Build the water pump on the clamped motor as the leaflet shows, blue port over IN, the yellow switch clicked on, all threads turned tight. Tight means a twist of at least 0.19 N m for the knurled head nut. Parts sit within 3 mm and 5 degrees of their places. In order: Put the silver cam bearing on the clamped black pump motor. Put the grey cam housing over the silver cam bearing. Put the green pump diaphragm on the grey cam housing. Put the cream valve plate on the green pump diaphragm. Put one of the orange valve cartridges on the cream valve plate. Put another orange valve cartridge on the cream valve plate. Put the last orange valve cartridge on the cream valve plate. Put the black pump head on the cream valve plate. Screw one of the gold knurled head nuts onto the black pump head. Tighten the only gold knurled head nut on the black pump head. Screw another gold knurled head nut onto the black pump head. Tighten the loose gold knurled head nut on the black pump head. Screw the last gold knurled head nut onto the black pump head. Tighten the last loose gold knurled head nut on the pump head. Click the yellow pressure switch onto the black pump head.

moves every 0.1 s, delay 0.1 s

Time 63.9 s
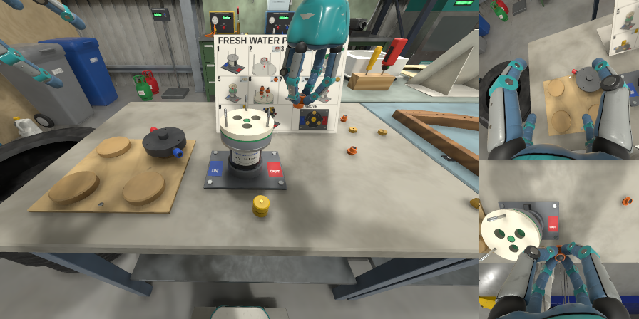C542 R522522322500600500570500429012t500489623i514500623m500514623r487500623e587478293 L420506323495571570588470536122t500568623i568500623m500433624r432500623e360449255 E501542

R455484490e464482510
R457494492
R464502494
R478508496
R491509498
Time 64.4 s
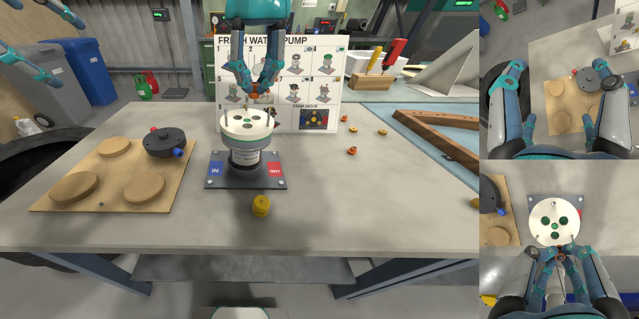C542 R502520318501600500570499429012t500489623i514500623m500514623r487500623e570474296 L420506323495571570588470536122t500568623i568500623m500433624r432500623e360449255 E501542

R498506499500500501500
R500501499
hold
hold
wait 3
R500503500
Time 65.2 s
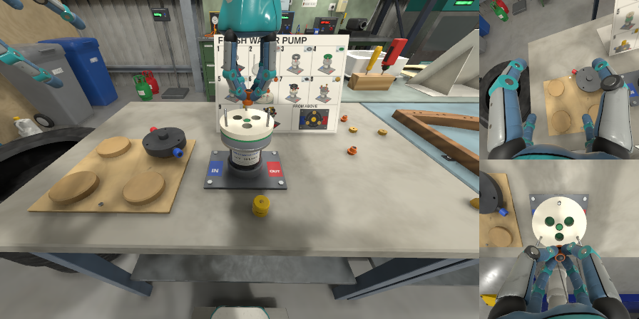C542 R501522318500600500570500429012t500489623i514500623m500514623r487500623e570475296 L420506323495571570588470536122t500568623i568500623m500433624r432500623e360449255 E501542

R500509501
R500516500
R500520499
R500518499
R500515499
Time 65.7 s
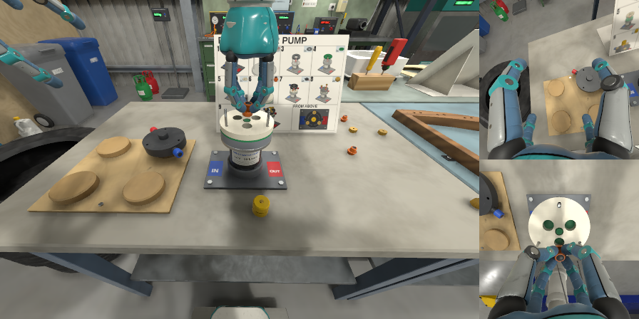C542 R501529319500600500570500428012t500489623i513500623m500514623r487500623e570479295 L420506323495571570588470536122t500568623i568500623m500433624r432500623e360449255 E501542

R500511499
R500507499
R500506499
R500505499
hold
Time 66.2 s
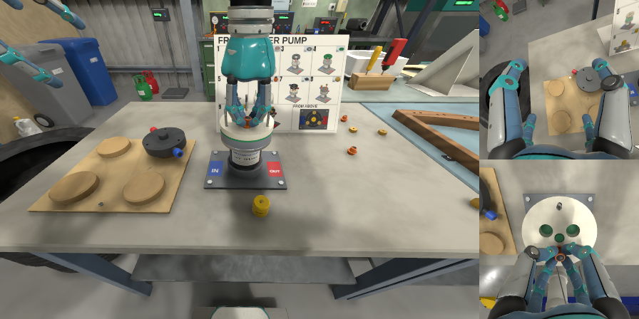C542 R501536319500600500570500429012t500489623i514500623m500514623r487500623e570482295 L420506323495571570588470536122t500568623i568500623m500433624r432500623e360449255 E501542

Rt500513492i479500487m500480487r519500488
Rt500515491i477500485m500477485r522500486
Rt500517489i474500482m500475483r524500483 L500499500
Ri475500483r524500484
R500500499t500511493i481500488m500481488r518500489
R500498499t500501498i494500496m500494496r505500496
Rt500493501i504500500m500503500r495500500
Rt500492501i506500500m500505500r494500500
